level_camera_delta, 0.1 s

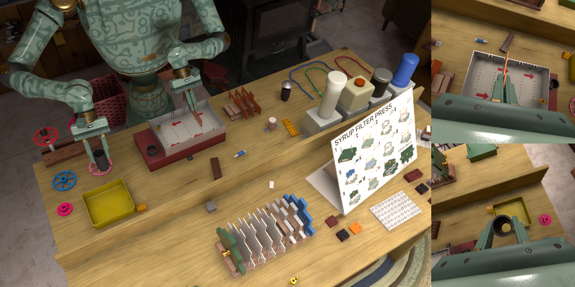R -365 971 719, 23 80 -55, -91 -2 -41, 39. L -76 1013 984, 28 81 -51, -87 0 -49, 2. Base. Camera 1185, 1 78 62, 100 -1 0

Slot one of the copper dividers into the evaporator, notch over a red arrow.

R500500500500500500490 L466501474500501501498
